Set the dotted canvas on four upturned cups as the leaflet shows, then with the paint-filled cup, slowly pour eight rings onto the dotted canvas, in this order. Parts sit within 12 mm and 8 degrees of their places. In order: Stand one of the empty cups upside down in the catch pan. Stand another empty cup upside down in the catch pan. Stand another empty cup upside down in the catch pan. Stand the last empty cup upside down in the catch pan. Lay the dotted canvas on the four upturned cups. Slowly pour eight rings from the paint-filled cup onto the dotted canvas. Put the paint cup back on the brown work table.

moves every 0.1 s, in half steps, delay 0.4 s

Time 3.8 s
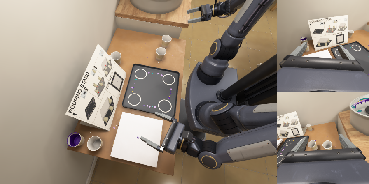C565 R579638449407535509515515598110e626556396 L510634276417531546552511585110e607557265

hold
B498503498
B493513494
B486525487
R503496492 L503500492 B479538481
B475546476
B472552474
B470555472
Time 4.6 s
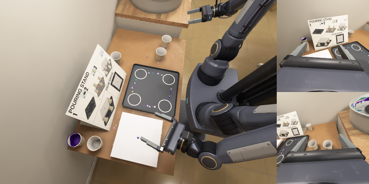C565 R581638447407535510517515597110e627556394 L510634275418532547553512584110e608557263

B471554472
B473551474
B476544478
B482533483
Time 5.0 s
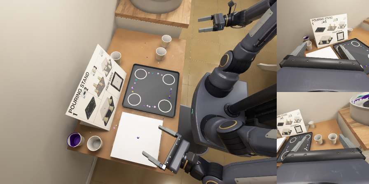C565 R595638427408535517523515596110e636556373 L513634260421531553559512580110e609557244

B488521488
B495508495
hold
hold
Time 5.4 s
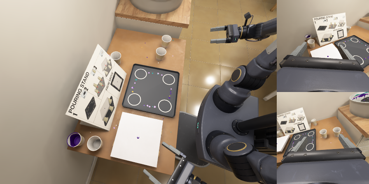C565 R608637406409534524530515594110e646556349 L514635246425531559564511576110e609557223

hold
hold
hold
hold
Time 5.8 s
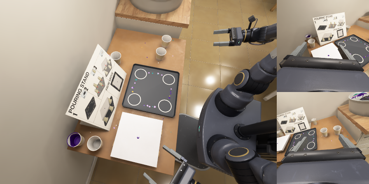C565 R611638403409535525531515594110e648556343 L514634244426531560565512575110e609557217

R498500499500500500474 L500500500500500500482
R489504496498498499500 L495502502499498496500
R475508493495494496500 L487506506500498489500
R450518487492490493500 L474512514498494482500
R424526480489486488500 L459522520497490473500
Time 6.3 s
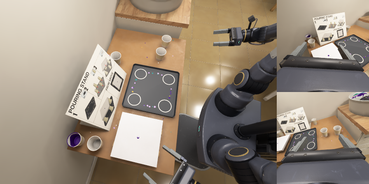C565 R611638403409535525531515594110e648556343 L514634244426531560565512575110e608557217

R409532470486484485500 L445530525494486470500
R403534462487482483500 L433534527489482471500
R403534451490482481500 L421540532483478475500
R409532447492482480500 L414542533480478478500
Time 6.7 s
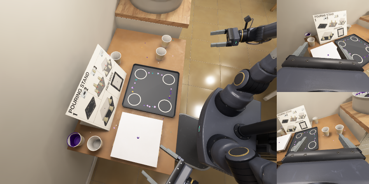C565 R605640402410538520528517594110e649556343 L511636246427537558564507576095e607557216

R427526449495484483500 L426540529484482486500
R447518458498488489500 L443530522489486494500e421526477
R459514465499490491500 L455524518492490499500
R458514462501488490500 L452522517492488499500
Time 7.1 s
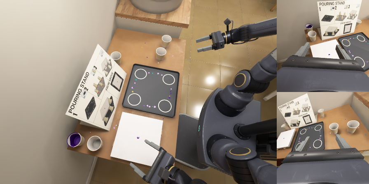C565 R585647394413549505519523596084e651556345 L498643251430555546555501583092e596559212

R442516448505484487500 L437536529494486500500
R427520436509482486500 L422550534496484501500
R417518428516478491500 L410560528501478503500
R416514432520476497500 L409560517505474504500
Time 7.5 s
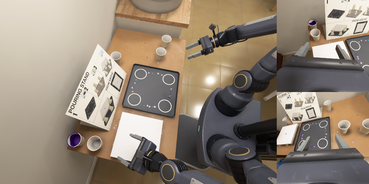C565 R572651385418558496512524596084e653557349 L484651256430564533546505589092e578564207

R419514446523478502500 L420558497511472506500
R427518461521480505500e465548600 L434550483513474505500
R449518476517484506500e480560605 L454534480511480504500
R471510492511492506500e499562593 L474520484506486502500
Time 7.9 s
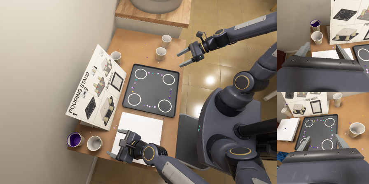C565 R558655373425565490501517599084e652560358 L469660262427565522535508593092e557576206

R490500499e506540555 L490508492
Re503518522
L503498499
hold
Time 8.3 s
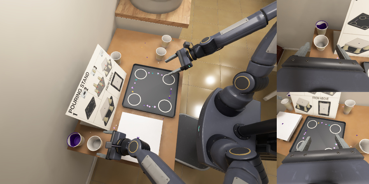C565 R543659364425565488486502599084e645569378 L454671261422562513518501598092e543589205

hold
L502498501502500501500
hold
hold
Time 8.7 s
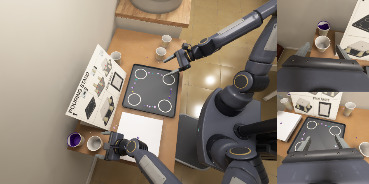C565 R541659364424564489485500599084e646574384 L453672260422561512515500599092e541591205

hold
L496510501
L487526502
L471550503
L460568505
L453574507
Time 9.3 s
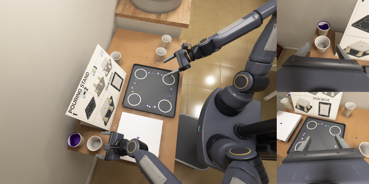C565 R541659364424564489485500599084e646574384 L453672260422561512515500599092e541591205

L453562507499500502500
L463544504
L476528502
L489512502
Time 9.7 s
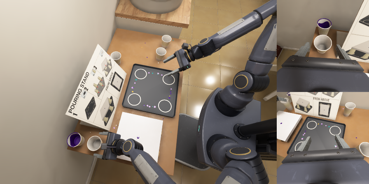C565 R541659364424564489485500599084e646574384 L447682261422561512515500599092e535600206

hold
hold
L503498499
L503498499500498500469
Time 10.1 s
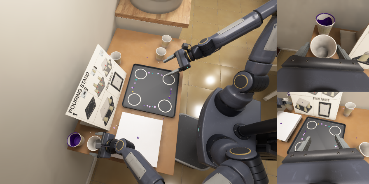C565 R541659364424564489485500599084e646574384 L439693262421561512515500599092e529611209

hold
L502498501500500500500
hold
hold
hold
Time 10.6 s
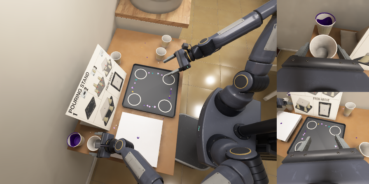C565 R541659364424564489485500599084e646574384 L438693262421561511514500599092e528611209

L503496499
L503486499
R503498499 L503470499501500498500
R503496497496500501500 L502442501505496493500
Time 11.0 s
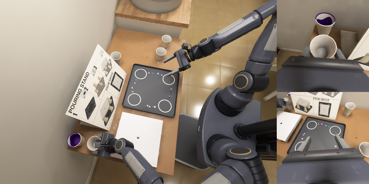C565 R541659364424564489485500599084e646574384 L438693262421561511514500599067e528611209

R501494492491502501500 L506420502508492488500
R499492485482506502500 L514408507515488482500
R497490480474510501500 L528414516519484475500e533442508
R494486475468510501500 L543428530523482472500
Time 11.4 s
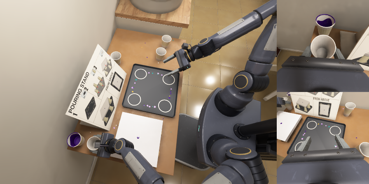C565 R541659364424564489485500599084e646574384 L438691262422561511514500599063e529609209

R492482470465510503500e490494492 L554446538523482470500
R492484468463512502500e491496497 L563456545523484470500
R494484470463512502500e490498499 L568462549523484472500
R493482472463512502500e492502506 L570466548523482472500
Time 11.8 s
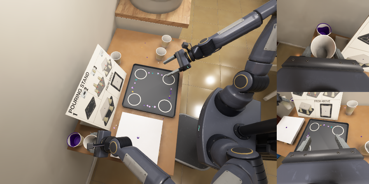C565 R540658361423562484489512599084e646574384 L441673263428569512506489599063e535595213

R495482473463512502500e494506511 L568464547523482472500
R494484470463512502500e491506507 L569464550523482472500
R494484470463512502500e490506505 L568466549523482472500
R494482470463512502500e487504506 L568470549523484472500
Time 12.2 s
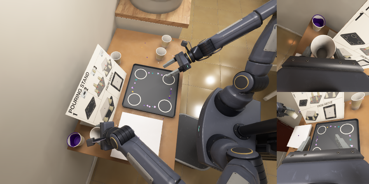C565 R538655355421556475497537593084e644573383 L453664272442580516490473596063e540589212

R493482472463512502500e487504506 L568470549523484472500
R493482472465512503500e485506507 L568472549523482472500
R493482472463514502500 L569474552523482472500
R493482472463512502500 L568478549523484472500
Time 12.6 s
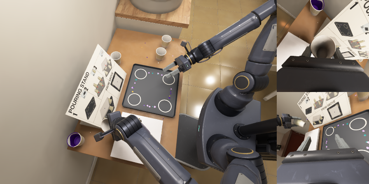C565 R537652349418547468504560580084e643573384 L467656283457587523471462588063e543585212

R493482472463512502500 L568478549523484472500
R492482474465512503500 L566482549521484471500
R493480472465512503500 L567482551523484472500
R492482474463512502500 L569488552523482472500
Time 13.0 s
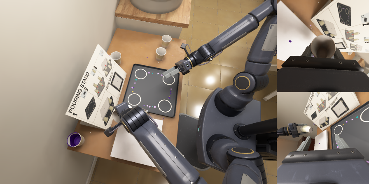C565 R535648343414537465510579561084e640574385 L480651293471590533452456576063e545583213

R492482474463512502500 L568488549523482472500
R494482475463512502500 L568490549523484472500e490514492
R490482473463512502500 L564492548522484474500e480526484
R478484471467512503500 L559494544519484475500e476534485
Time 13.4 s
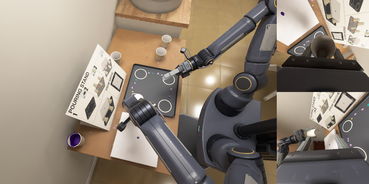C565 R533644338411527464513592537084e636576386 L494647304484588545435457563063e546582213

R463488468471510503500 L555492543519486477500e477532488
R447496471482506502500 L542494532515490482500e484524492
R441502475 L526494517510494489500
R452504481498502499500 L512496508
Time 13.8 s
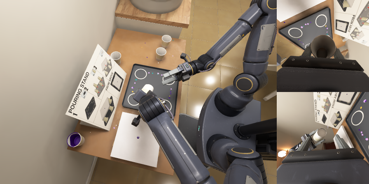C565 R531641333407517467514598510084e630578388 L508645315495582557420462547063e544584212

R468502489e464500483 L506498502
R485500495500500500500e482494485
hold
hold
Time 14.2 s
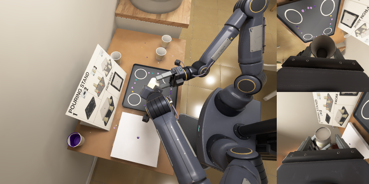C565 R520640327406511469513599495084e616584390 L516644321500576565412469536063e541588210

hold
hold
L503498499
L504498499
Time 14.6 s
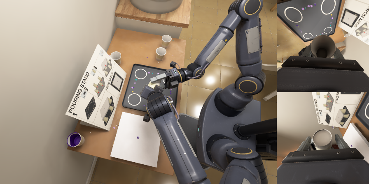C565 R516641325405511469513599495084e611584387 L517644322501575566412469536063e541588210

hold
hold
hold
R503498499500500500466
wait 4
L503498499
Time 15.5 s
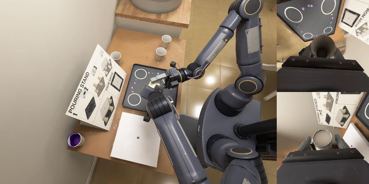C565 R516641325405511469513599495084e612584387 L517644322501575566412469536063e542588210

hold
hold
R502500501
hold
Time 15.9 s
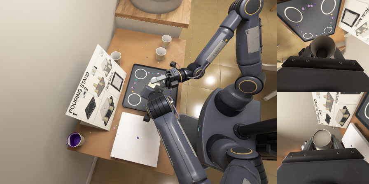C565 R516641325405511469514599495057e612584387 L517644322500575566412469536063e542588210

hold
L503498499500500500528
hold
hold
hold
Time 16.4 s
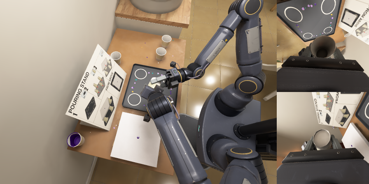C565 R516641325405511469513599495054e612584387 L517644322500575566412469536063e542588210

hold
hold
R500500500502500501500 L500494494
R498502499506498500500 L499486485499502502500
R492508499515496499500 L497474465495504507500
